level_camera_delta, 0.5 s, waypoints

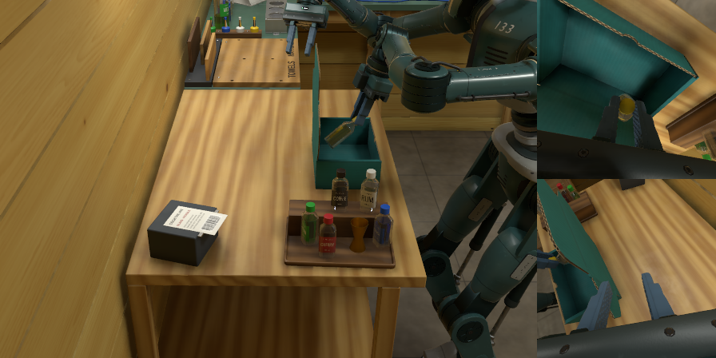R 74 618 1673, -22 74 -63, -95 0 33, 40. L 215 724 1485, -33 94 -7, 24 1 -97, 19. Base. Camera 874, 0 52 86, 100 1 0

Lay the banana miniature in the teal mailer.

R500500500 L508580500502501491495 B500500500
